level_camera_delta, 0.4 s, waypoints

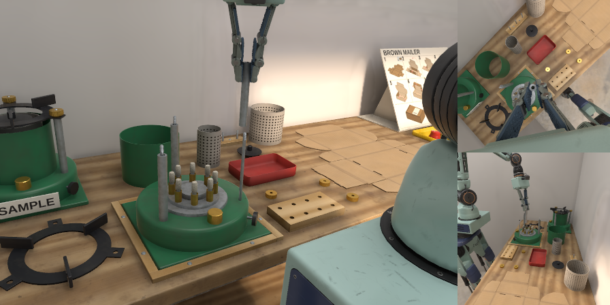R 38 112 656, 1 96 29, 100 -1 1, 13. Base. Camera 398, 2 39 92, 100 -5 0

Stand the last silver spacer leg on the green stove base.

R500490440499500499487 B500500500
